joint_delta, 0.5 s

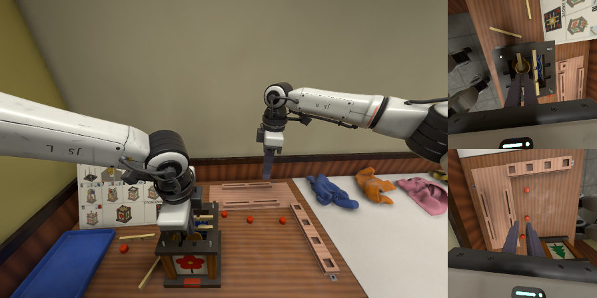R joints 106 43 -101 78 -78 92 -28, 539 -281 1026, 0 0 -100, -89 46 0, 18. L joints 126 7 -121 103 -69 57 -21, 433 -10 990, 19 -5 -98, 95 -25 20, 7. Torso joints 381. Base. Camera 157 -24 1375, 83 -23 -50, -27 -96 0

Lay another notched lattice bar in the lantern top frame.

R500500500501500500500500 L453493521413573577407497 B500500500
